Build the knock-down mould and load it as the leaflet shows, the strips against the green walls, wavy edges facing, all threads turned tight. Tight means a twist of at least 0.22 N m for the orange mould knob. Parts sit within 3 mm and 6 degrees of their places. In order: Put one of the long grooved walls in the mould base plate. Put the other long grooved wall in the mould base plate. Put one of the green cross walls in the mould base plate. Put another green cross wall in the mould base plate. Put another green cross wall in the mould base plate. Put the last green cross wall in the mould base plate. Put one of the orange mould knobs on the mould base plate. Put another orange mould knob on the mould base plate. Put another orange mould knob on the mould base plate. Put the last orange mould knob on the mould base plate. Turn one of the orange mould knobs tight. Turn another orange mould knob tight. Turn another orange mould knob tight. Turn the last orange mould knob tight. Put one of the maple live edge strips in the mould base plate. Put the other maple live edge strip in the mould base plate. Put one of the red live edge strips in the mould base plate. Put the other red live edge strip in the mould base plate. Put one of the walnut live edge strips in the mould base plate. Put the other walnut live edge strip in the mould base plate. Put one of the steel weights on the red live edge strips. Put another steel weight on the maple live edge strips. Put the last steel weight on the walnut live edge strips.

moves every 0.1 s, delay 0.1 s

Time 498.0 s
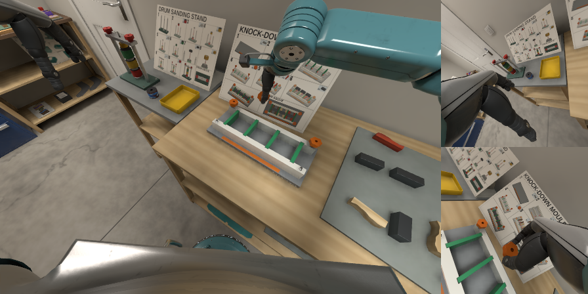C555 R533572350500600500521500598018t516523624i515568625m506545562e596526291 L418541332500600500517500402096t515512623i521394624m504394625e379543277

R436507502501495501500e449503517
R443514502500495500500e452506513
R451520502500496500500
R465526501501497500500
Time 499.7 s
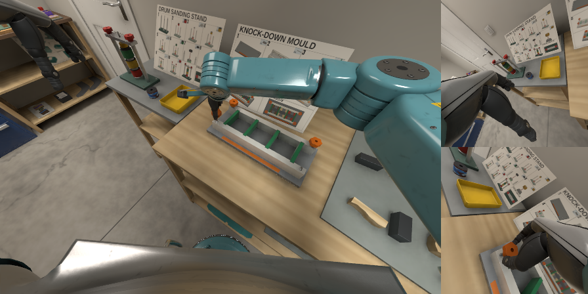C555 R498590351500600500510500599018t516523624i515568625m506545562e565536301 L418541332500600500517500402096t515512623i521394624m504394625e379543277

R500512501500500498500t502516496i503485496
R500509500t501516496
R500506500500500500500
R500504500e500499500
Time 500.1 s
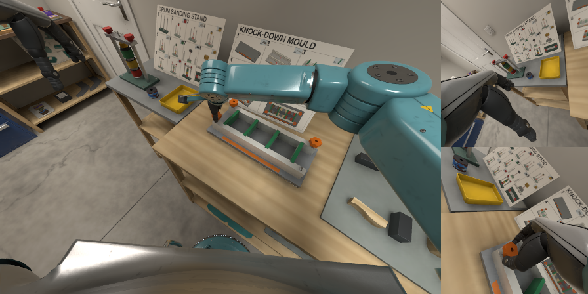C555 R499594352502600500510500599018t516523624i516568625m506545562e564538300 L418541332500600500517500402096t515512623i521394624m504394625e379543277

R500503500
R500502500t502517496i502483495
R500503500
hold
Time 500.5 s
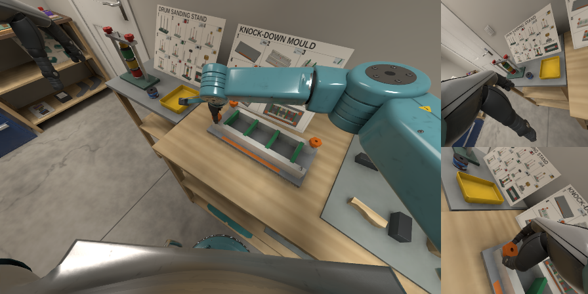C555 R499596352502600500510500599018t515523624i516568625m506545562e564538301 L418541332500600500517500402096t515512623i521394624m504394625e379543277

R500501500
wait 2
Rt501509498i501492498
R500499500t499500500i500499500
Rt500499500i500501500
Rt500499500i500501500
R500499500t500498500i500502500
R500498500t500498500i500502500
